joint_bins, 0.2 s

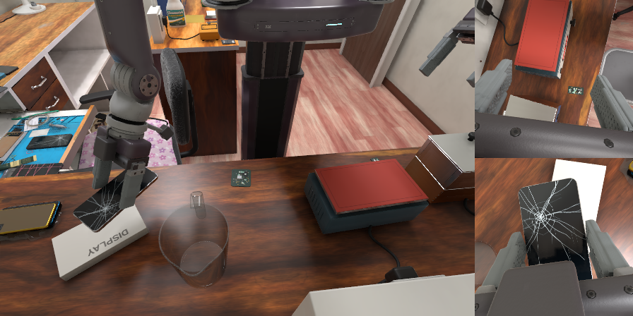R joints 30 59 5 108 12 -27 -3, 478 -453 138, 44 -36 -82, -63 -78 1, 73. L joints 35 16 25 119 62 45 1, 370 234 296, 29 -56 -78, -96 -11 -28, 94. Torso joints 889. Camera 782 -234 531, -68 6 -73, 10 100 0

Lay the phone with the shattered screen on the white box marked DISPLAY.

129 148 128 91 179 141 103 155 128 133 117 135 129 128 127 255 126
